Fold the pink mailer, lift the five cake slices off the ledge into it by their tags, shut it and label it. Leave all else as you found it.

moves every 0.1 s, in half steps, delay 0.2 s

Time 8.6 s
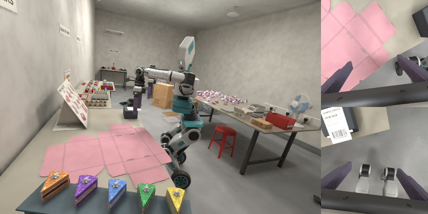C517 R484584593500600500505500600128e491531666 L470587488500600500505500600128e544521474

hold
R500496500 L500496500
R500488500e500488500 L500486500e500488500
R500474500e500474500 L500474500e500472500
R500462500e500462500 L500464500e500462500
R500454500e500456500 L500454500e500458500
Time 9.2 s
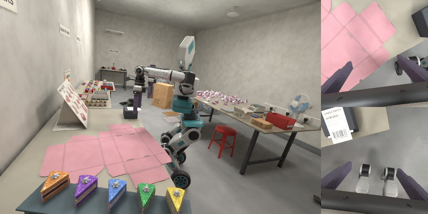C517 R484582593500600500505500600128e491530666 L470584488500600500505500600128e544520474

R500450500e500452500 L500448500e499454502
R500452500e500454500 L500452500e499454502
R500456500e500458500 L500458500e500458500
R500458500e500460500 L500460500e500458500
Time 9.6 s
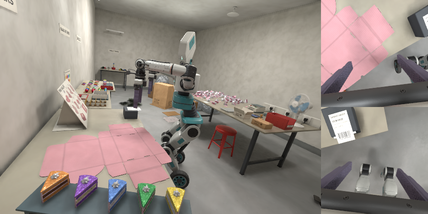C517 R484572593500600500505500600128e491521666 L470574488500600500505500600128e544511474

R500460500e500460500 L500460500e500458500
R500460500e500458500 L500458500e500458500
R500460500e500458500 L500460500e500460500
R500462500e500460500 L500462500e500462500
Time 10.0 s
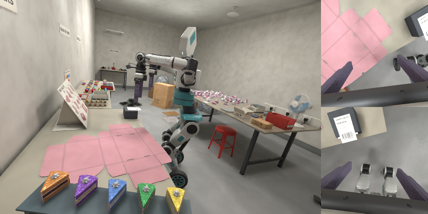C517 R484562593500600500505500600128e491512666 L470565488500600500505500600128e544501474

R500460500e500462500 L500460500e500462500
R500462500e500462500 L500462500e500462500
R500462500e500462500 L500462500e500462500
R500462500e500462500 L500464500e500462500
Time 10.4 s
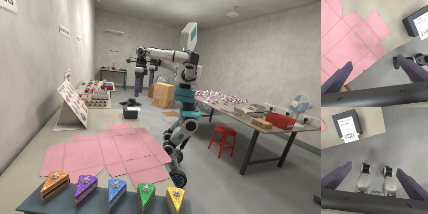C517 R484553593500600500505500600128e491503666 L470556488500600500505500600128e544493474

R500466500e500464500 L500466500e500462500
R500476500e499468502 L502474501e501466498
R500488500 L500486500e501480498
hold
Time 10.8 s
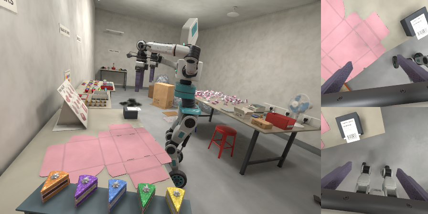C517 R484546593500600500505500600128e491494666 L470548488500600500505500600128e544484474

hold
hold
hold
R500498500
hold
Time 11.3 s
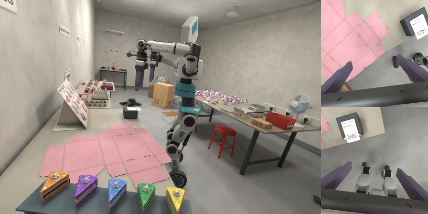C517 R484545593500600500505500600128e491492666 L470547488500600500505500600128e544482474

L503500499
L504500495500498500500
L506500491502496501500
L509500488502494501500e512502496
L512500485502492501500e515504495
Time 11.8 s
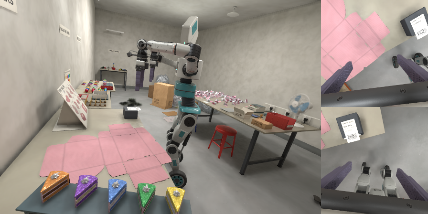C517 R484545593500600500505500600128e491492666 L471547487500600500504500600128e545482474

L514500486502492501500e517508494
L517504485503492499500e517510494
L517506483504490500500e518516492
L517508485504490500500e523518492
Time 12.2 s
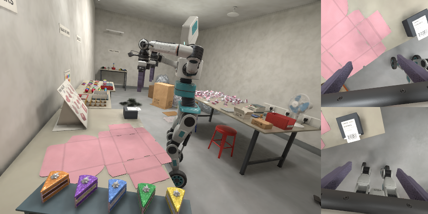C517 R484545593500600500505500600128e491492666 L474548484499600502499498600128e548484473

L518510488504490500500e520518493
L516512491506490500500e518524492
L515514495506490500500e516530491
L513518499507492498500
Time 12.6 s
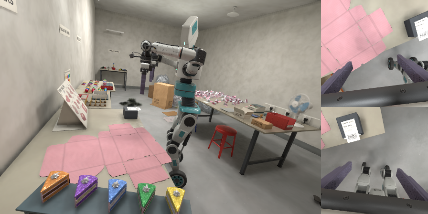C517 R484545593500600500505500600128e491492666 L477549481499600506491494599128e552488471

L511520504509494499500e511530494
L509520510509494499500e507534494
L505520515509496499500e502538494
L500520522510498497500e495538496
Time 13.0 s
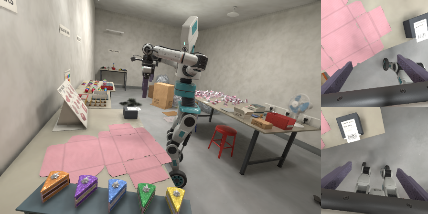C517 R484545593500600500505500600128e491492666 L480553482498599512485488598128e555495469

L496518526508500497500e488536497
L492516531507502498500e481534499
L489512534507504498500e480534501
L485508537504504500500e476532501
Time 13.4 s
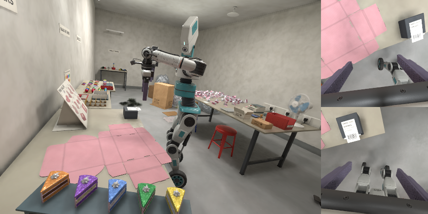C517 R484545593500600500505500600128e491492666 L480558487500598519484482597128e554503468

Re502498501 L483506538503506499500e471522504
L480502540503508499500e469516503
L477496543500510500500e461510506
L477492538498510499500e461506506
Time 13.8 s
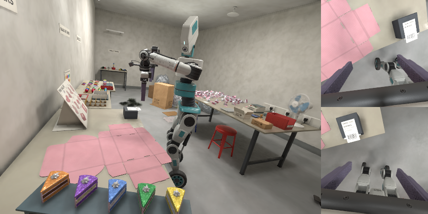C517 R484545593500600500505500600128e491491666 L477560494501598522487479597128e550509469

L480490535496508500500e463500507
R500500500 L479486531493508502500e465496508
L480484529493508502500e465492508
L482482525493508502500e469488509
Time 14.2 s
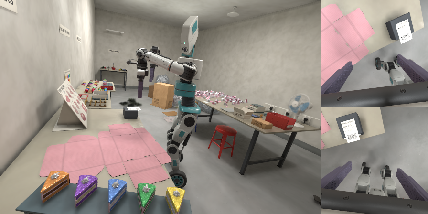C517 R484545593500600500505500600128e491491666 L472558503503598519494481598128e541511470

Re500500500 L483480521491508501500e470484510
Re500502500 L485480518491508501500e475480509
L487478512490506503500e479484509
L487478510490504503500e481480510
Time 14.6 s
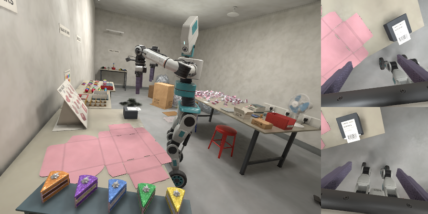C517 R484545593500600500505500600128e491491666 L468554508503599512500488599128e534508473

L490480509490504503500e484482507
L492482505493504502500e486482508
L492486503493502502500e489484506
L493486502493502502500e492486505
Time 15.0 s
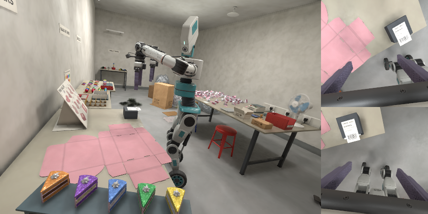C517 R484545593500600500505500600128e491491666 L465549510501600505504495600128e529504475

L497488503495502502500e494486504
L497492501
L498496499497500501500
L500500500498500499500
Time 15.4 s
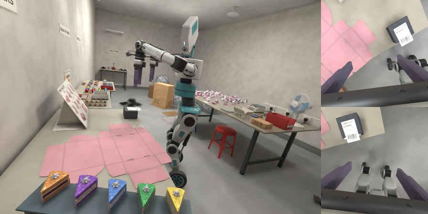C517 R484545593500600500505500600128e491492666 L464546511500600501505499600128e527500476

L499500502
hold
hold
hold
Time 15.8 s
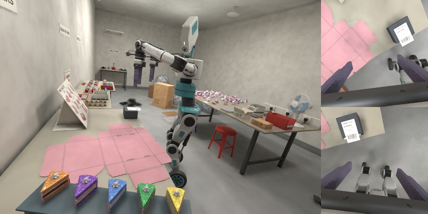C517 R484545593500600500505500600128e491492666 L464546511500600500505500600128e527500476

hold
R500500496498500499500
R499502491496502500500
R498502489493504502500e500498504
R500502485491504501500e502492507
R499502480489504500500e502492507
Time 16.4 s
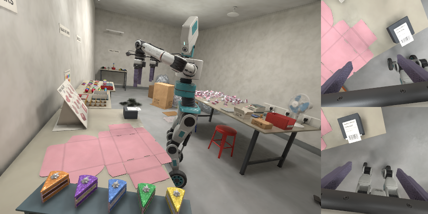C517 R484545591500600498506502600128e491492666 L464546511500600500505500600128e527500476

R499504476487504501500e502492511
R498502473484506502500e502492511
R497500469482508502500e503490514
R497500464478508500500e503490514
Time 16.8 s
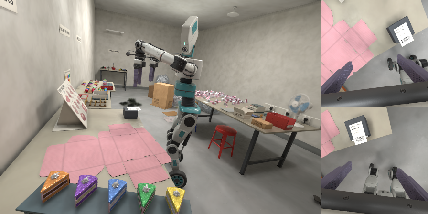C517 R484546587499599489510511599128e491490668 L464546511500600500505500600128e527500476

R497498463477508499500e503490519
R496494460475508499500e503490519
R496492460473510498500e505486519
R497488458471512497500e507482520
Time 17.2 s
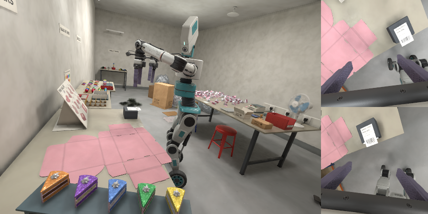C517 R483545579497596473516527595128e492488671 L464546511500600500505500600128e527500476

R499484454470512495500e506486522
R501478453467512491500e506488522
R512472453463514485500e507490526
R523462453459520473500e508490529
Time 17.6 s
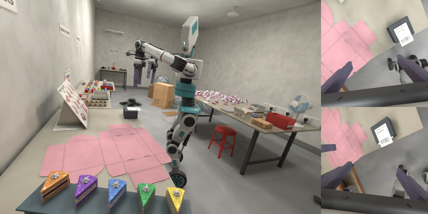C517 R483543569497588453525547585128e493485675 L464546511500600500505500600128e527500476

R540452453457524455500e506498528
R547442456461526442500e501510524
R542438463465524435500e499516519
R533434470469524432500e499518519
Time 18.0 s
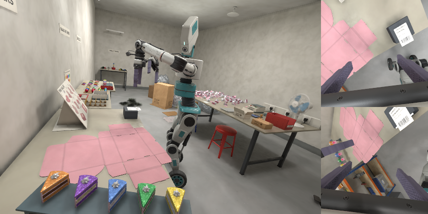C517 R489533559507569428552559562128e495483681 L464546511500600500505500600128e527500476

R519430473471526431500e498522521
R505426476472528429500e498522516
R488426482473530427500e499522519
R470430488475534426500e500524522
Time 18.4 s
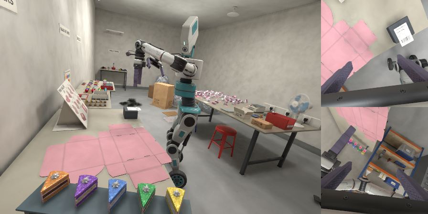C517 R495518552520543412587534536128e495486685 L464546511500600500505500600128e527500476

R455436495476534424500e500524522
R439448502479536423500e501524520
R425462510481536422500e501524520
R419476516484536421500e502522518
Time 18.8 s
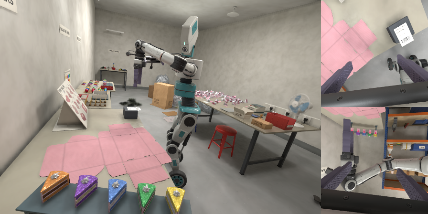C517 R487504550512515402598483509128e495490689 L464546511500600500505500600128e527500476

R414492522486538420500e503524520
R411508530489540418500e505520521
R408520537490540415500e505516519
R408526548490542410500e508508523
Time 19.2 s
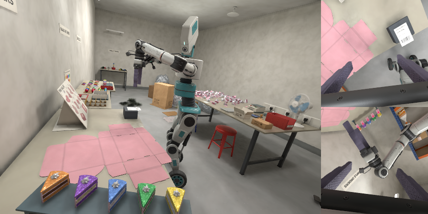C517 R469500554488504401570429489128e496494693 L464546511500600500505500600128e527500476

R404532565489550395500
R414530576486554394500
R432526585483556395500
R451530593484558393500e520480531
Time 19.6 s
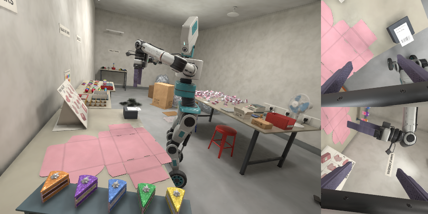C517 R449506566461515409500401484128e498495698 L464546511500600500505500600128e527500476

R475534598484560397500e523466528
R498538598486560404500e525468529
R515536598489560412500e526470527
R531534598493558420500
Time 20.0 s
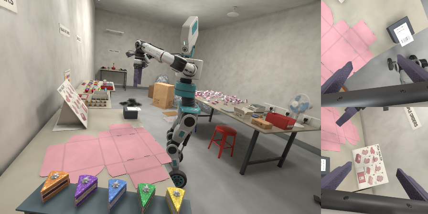C517 R440513587446542427428432514128e502492705 L464546511500600500505500600128e527500476

R545532599496558428500
R554528598500558434500
R562522595504556439500
R568516591507554445500
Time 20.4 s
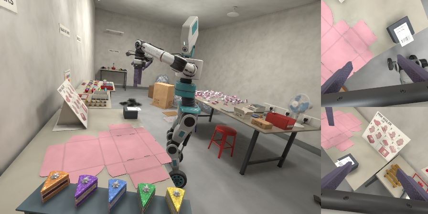C517 R448520609451570448417482553128e508486712 L464546511500600500505500600128e527500476

R572510586508550452500
R573506582510548457500
R573502578512546459500
R573498571512542464500
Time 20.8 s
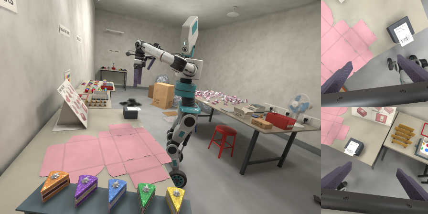C517 R464523628466588467443509582128e515481717 L464546511500600500505500600128e527500476

R569496566512538468500
R564492562513534473500e515494510
R558490555513530477500e513496510
R552492548514526480500e512494507
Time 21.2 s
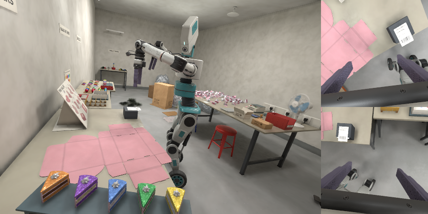C517 R480522644483597483475512596128e520478721 L464546511500600500505500600128e527500476

R548492542513524484500e511494504
R542490536510520487500
R533490530509516488500
R525492523508512490500
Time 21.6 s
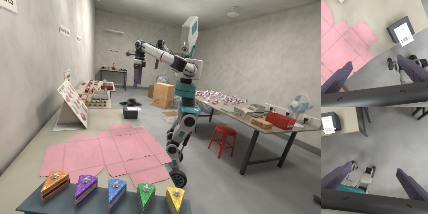C517 R491520654494600494496505600128e524477723 L464546511500600500505500600128e527500476

R518494515505508493500
R511498511503506497500
R506500507
hold
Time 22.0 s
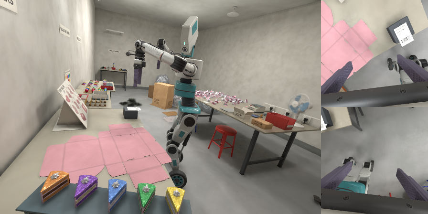C517 R496518659499600499504501600128e526476724 L464546511500600500505500600128e527500476

hold
hold
B497500500
B486500500
B472500500
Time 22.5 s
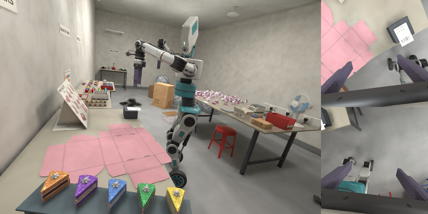C517 R497519659500600500505500600128e526476724 L464546511500600500505500600128e527500476

R507496498500500500500 B459500500
B449500500
B442500500
B440500500
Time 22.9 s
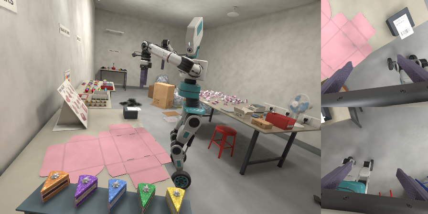C517 R510518658500600500505500600128e537476723 L477546510500600500505500600128e538500476

R502500501 B443500500
B450500500
B459500500
B471500500
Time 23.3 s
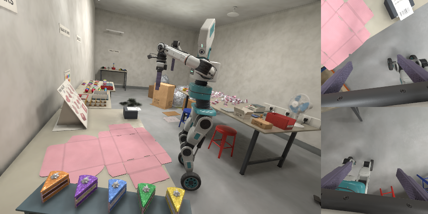C517 R537518657500600500505500600128e563476722 L504546509500600500505500600128e563500474

B486500500
B497500502
B502500507
B501500513
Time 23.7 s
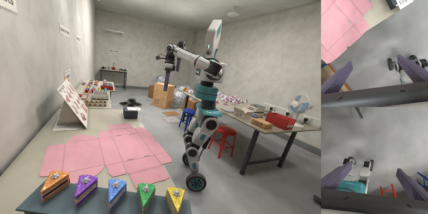C517 R548518657499600500505500600128e576476721 L515546508500600500505500600128e577500473

B500500519
B499500525
R498500499 L501500498 B499500531
B500500537
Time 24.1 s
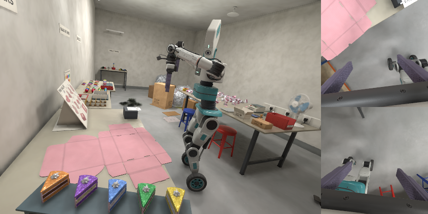C517 R544518653500600500500500600128e571476719 L518546503500600500501500600128e581500472

B500500543
B500500549
R501500498 B500500554
L503500499 B500500558
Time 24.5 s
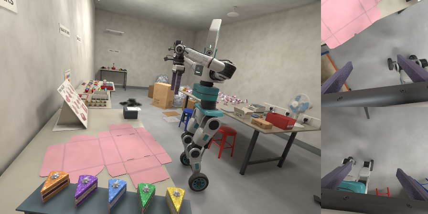C517 R538519643500600500488500599128e559476712 L531546491500600500488500599128e596500467

B500500562
B500500566
B500500570
B500500574
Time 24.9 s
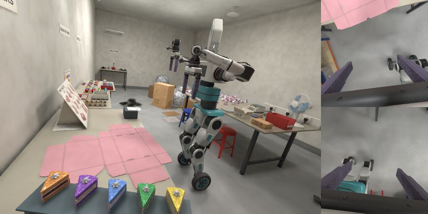C517 R533518626500600500470500596128e540476699 L553546475500600500470500596128e621500464

B500500577
B500500579
B500500580
B500500582
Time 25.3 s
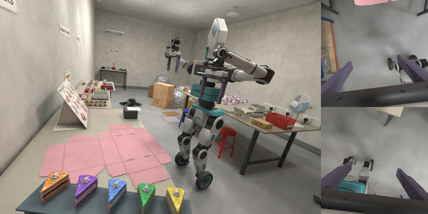C517 R530518603500600500449500586128e521476677 L585546462500600500449500586128e652500467

B500500583
B500500583
L502500501 B500500583
R500500500 B500500583
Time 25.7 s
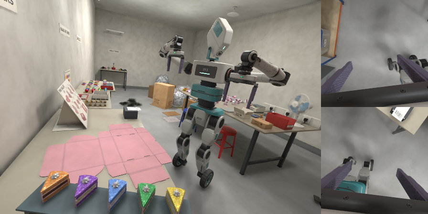C517 R533518579500600500429500571128e506476648 L621546456500600500429500571128e685500477

B500500583
B500500581
B500500579
B500500576
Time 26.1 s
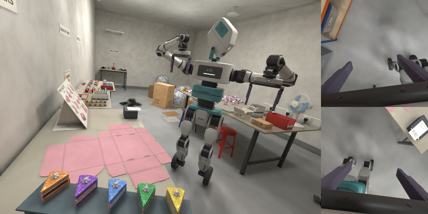C517 R542519556500600500414500550128e498476616 L659546459500600500414500550128e715500497

B500500574
B500500570
B500500567
L498500499 B500500563
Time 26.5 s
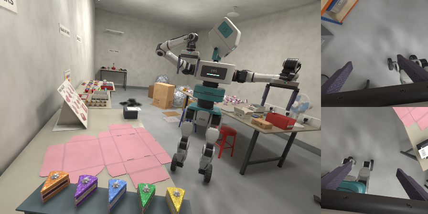C517 R555518538500600500404500529128e498476585 L691546471500600500404500529128e738500521

B500500558
B500500553
B500500548
B500500543
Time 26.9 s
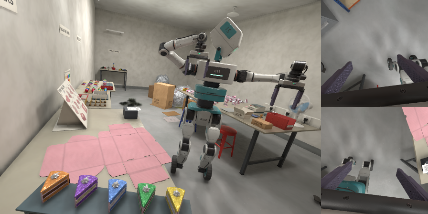C517 R568518526500600500401500510128e504476561 L715546485500600500401500511128e751500544

B500500538
R498500499 B500500532
L499500497 B500500526
B500500519
